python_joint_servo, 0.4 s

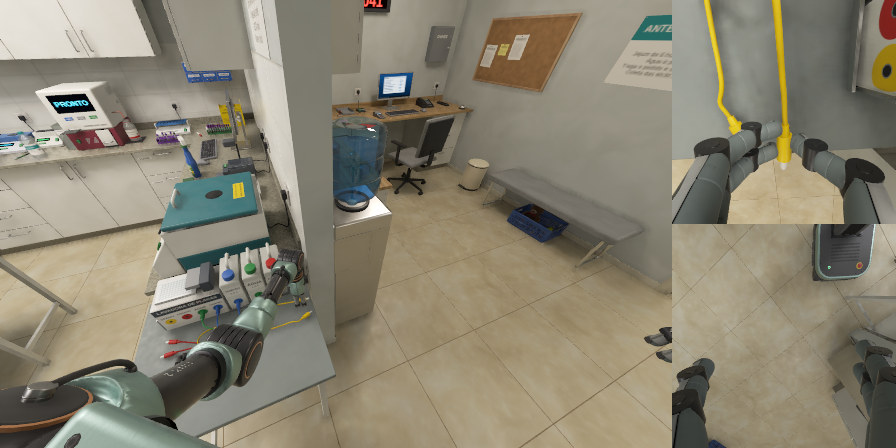R joints 16 93 108 -82 104 109, 397 -488 1301, 0 0 -100, 0 100 0, 126, tips 0 -75 146, 12 74 147, -12 74 147. L joints 29 5 54 6 -82 -155, 566 280 864, 1 -3 -100, 88 48 0, 6, tips 0 13 143, 12 -9 145, -12 -11 145. Torso joints 883. Base. Head 15 40. Camera 138 21 1654, 74 20 -64, 26 -97 0
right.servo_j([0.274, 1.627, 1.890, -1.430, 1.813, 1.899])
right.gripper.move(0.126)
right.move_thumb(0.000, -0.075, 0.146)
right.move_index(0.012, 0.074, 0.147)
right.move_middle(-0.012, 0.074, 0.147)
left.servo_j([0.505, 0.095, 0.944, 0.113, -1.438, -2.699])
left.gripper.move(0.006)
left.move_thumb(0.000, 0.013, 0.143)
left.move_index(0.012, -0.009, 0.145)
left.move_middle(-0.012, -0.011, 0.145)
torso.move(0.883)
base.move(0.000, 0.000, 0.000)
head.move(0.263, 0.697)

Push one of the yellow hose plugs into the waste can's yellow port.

right.servo_j([0.255, 1.649, 1.889, -1.415, 1.789, 1.896])
left.servo_j([0.436, 0.137, 1.185, 0.148, -1.594, -2.161])
left.gripper.move(0.000)
left.move_thumb(0.000, -0.021, 0.121)
left.move_index(0.012, 0.018, 0.129)
left.move_middle(-0.012, 0.016, 0.130)
